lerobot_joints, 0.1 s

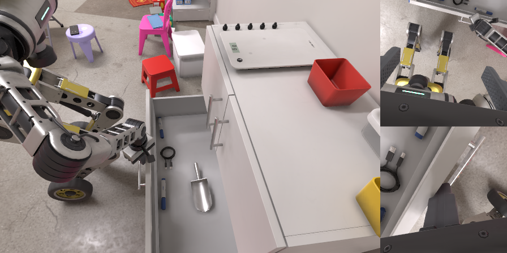R joints 70 52 -119 106 -119 53 -68, 332 -250 154, -1 0 -100, -71 -70 1, 0. L joints 159 -12 -127 46 -11 111 -130, 337 -53 800, 0 0 -100, 0 -100 0, 110. Torso joints 177. Camera 446 -702 942, 9 61 -79, 99 -12 3
{"right_j1.pos": 70.1, "right_j2.pos": 52.2, "right_j3.pos": -119.1, "right_j4.pos": 105.7, "right_j5.pos": -118.8, "right_j6.pos": 52.9, "right_j7.pos": -68.0, "right_grip.pos": 0, "left_j1.pos": 158.7, "left_j2.pos": -12.0, "left_j3.pos": -126.6, "left_j4.pos": 46.3, "left_j5.pos": -10.8, "left_j6.pos": 111.1, "left_j7.pos": -130.2, "left_grip.pos": 100, "t1.pos": 176.5}

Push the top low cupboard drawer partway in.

{"right_j1.pos": 70.3, "right_j2.pos": 51.9, "right_j3.pos": -118.8, "right_j4.pos": 104.9, "right_j5.pos": -118.5, "right_j6.pos": 52.6, "right_j7.pos": -68.5, "right_grip.pos": 0, "left_j1.pos": 158.7, "left_j2.pos": -12.0, "left_j3.pos": -126.6, "left_j4.pos": 46.2, "left_j5.pos": -10.8, "left_j6.pos": 111.1, "left_j7.pos": -130.2, "left_grip.pos": 100, "t1.pos": 176.5}
